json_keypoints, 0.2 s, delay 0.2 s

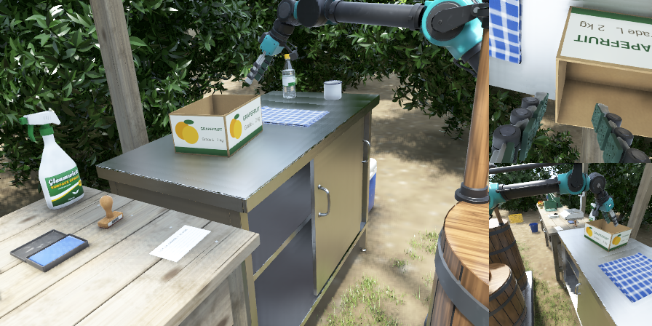R 397 881 1111, -4 60 -80, -100 -6 1, 52. Camera -770 135 1326, 76 54 -36, 55 -83 -9
{"arm": {"points": [402.3, 809.0, 1206.8, 432.8, 883.4, 1110.8, 361.3, 878.8, 1111.2]}}

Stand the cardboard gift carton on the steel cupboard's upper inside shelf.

{"arm": {"points": [437.0, 827.7, 1195.4, 460.3, 911.2, 1105.0, 389.5, 900.3, 1105.2]}}
